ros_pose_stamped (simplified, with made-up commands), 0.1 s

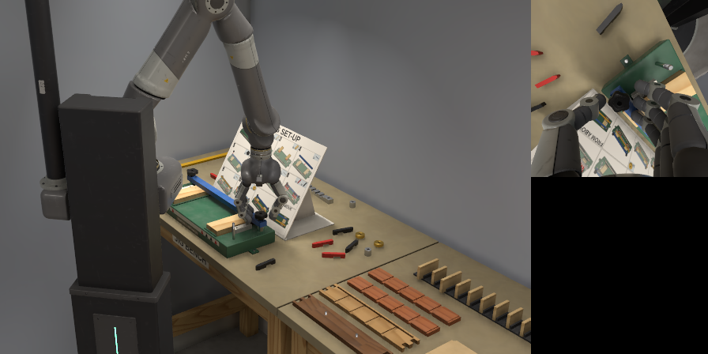R 265 -297 99, 0 0 -100, -7 100 0, 46, tips 0 -36 176, 30 33 178, 0 34 178, -30 33 178. Base. Camera -1614 -621 1053, 90 15 -40, 17 -99 0
pose: {position: {x: 0.2649, y: -0.2965, z: 0.0995}, orientation: {x: 0.037, y: -0.999, z: 0.000, w: 0.001}}
gripper: {position: 0.0459}
thumb: {thumb_x: 0.0000, thumb_y: -0.0355, thumb_z: 0.1763}
index: {index_x: 0.0303, index_y: 0.0330, index_z: 0.1781}
middle: {middle_x: 0.0000, middle_y: 0.0336, middle_z: 0.1778}
ring: {ring_x: -0.0303, ring_y: 0.0332, ring_z: 0.1780}
base: {forward: 0.0000, left: 0.0000, turn_left: 0.000}

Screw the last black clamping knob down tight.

pose: {position: {x: 0.2650, y: -0.2965, z: 0.0997}, orientation: {x: 0.033, y: -0.999, z: 0.000, w: 0.001}}
gripper: {position: 0.0424}
thumb: {thumb_x: 0.0000, thumb_y: -0.0326, thumb_z: 0.1757}
index: {index_x: 0.0303, index_y: 0.0307, index_z: 0.1781}
middle: {middle_x: 0.0000, middle_y: 0.0297, middle_z: 0.1777}
ring: {ring_x: -0.0303, ring_y: 0.0307, ring_z: 0.1779}
base: {forward: -0.0002, left: 0.0000, turn_left: 0.000}
